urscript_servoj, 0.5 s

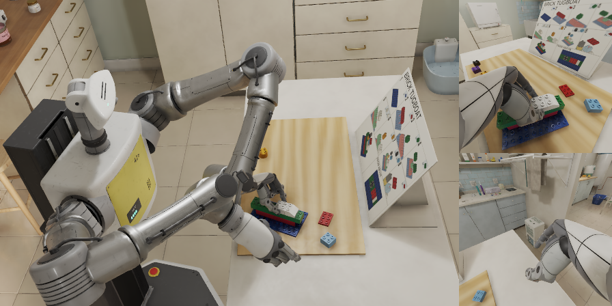R joints 125 72 -102 118 -106 65 -50, 600 -153 251, 37 43 -82, 76 -65 0, 33, tips 13 17 134, 16 85 135, 7 47 80, -11 43 71. L joints 110 39 -102 122 -105 99 13, 514 118 71, 51 -10 -86, -19 -98 0, 15, tips 15 -28 134, 16 -71 135, 7 -48 68, -11 -46 60. Torso joints 600. Camera 791 -843 1216, -29 68 -68, 95 29 -11
servoj([2.1756, 1.2541, -1.7758, 2.0551, -1.8487, 1.1418, -0.8719]) # right
rq_move(173) # right
set_thumb([0.013, 0.017, 0.134]) # right
set_index([0.016, 0.085, 0.135]) # right
set_middle([0.007, 0.047, 0.080]) # right
set_ring([-0.011, 0.043, 0.071]) # right
servoj([1.9254, 0.6828, -1.7778, 2.1367, -1.8383, 1.7223, 0.2238]) # left
rq_move(217) # left
set_thumb([0.015, -0.028, 0.134]) # left
set_index([0.016, -0.071, 0.135]) # left
set_middle([0.007, -0.048, 0.068]) # left
set_ring([-0.011, -0.046, 0.060]) # left
set_torso([0.600])

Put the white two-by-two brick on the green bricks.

servoj([2.1781, 1.2558, -1.7749, 2.0580, -1.8479, 1.1438, -0.8709]) # right
rq_move(174) # right
set_middle([0.007, 0.047, 0.079]) # right
servoj([1.9439, 0.7013, -1.7642, 2.1444, -1.8170, 1.7273, 0.2043]) # left
rq_move(198) # left
set_thumb([0.014, -0.021, 0.134]) # left
set_index([0.016, -0.077, 0.136]) # left
set_middle([0.007, -0.048, 0.070]) # left
set_ring([-0.011, -0.045, 0.062]) # left
